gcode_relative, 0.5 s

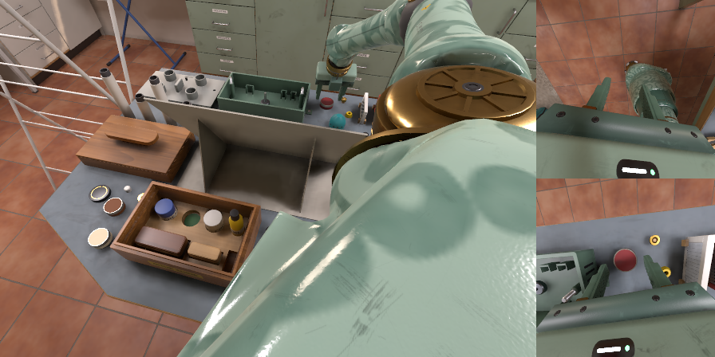R 318 -771 48, 12 -24 -96, -90 -45 0, 61. L 316 296 115, -2 0 -100, 1 -100 -1, 51. Base. Head -57 54. Camera 101 -61 576, 31 -49 -81, -84 -54 0

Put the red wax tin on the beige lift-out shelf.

T1 G91 G1 X3.0 Y-4.3 Z-22.2 A0.4 B0.3 C-0.5 S61.2
